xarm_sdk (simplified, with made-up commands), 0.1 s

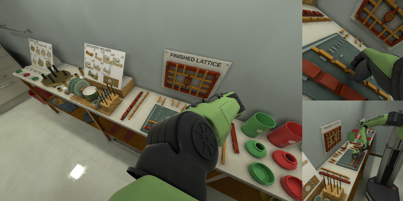R 144 -471 33, -1 -5 -100, 2 -100 5, 12, tips 15 33 124, 23 60 125, 6 59 125, -10 36 63. Base. Head -65 48. Camera 83 -72 746, 28 -61 -74, -91 -42 0
arm.set_servo_cartesian([143.5, -470.8, 33.1, 177.4, 0.8, 1.3])
arm.set_gripper_position(107)
arm.move_thumb(15.1, 32.7, 123.9)
arm.move_index(22.8, 60.1, 125.2)
arm.move_middle(6.3, 59.5, 125.4)
arm.move_ring(-10.0, 36.3, 63.4)
base.move(0.0, 0.0, 0.0)
head.move(-65.0, 48.0)

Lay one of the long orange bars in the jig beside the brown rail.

arm.set_servo_cartesian([143.7, -470.8, 33.1, 177.4, 0.8, 1.3])
arm.set_gripper_position(251)
arm.move_thumb(15.0, 23.6, 123.9)
arm.move_index(22.8, 69.7, 125.2)
arm.move_middle(6.3, 70.0, 125.4)
arm.move_ring(-10.0, 37.8, 65.0)
base.move(-0.3, 0.0, 0.0)
head.move(-64.8, 48.0)
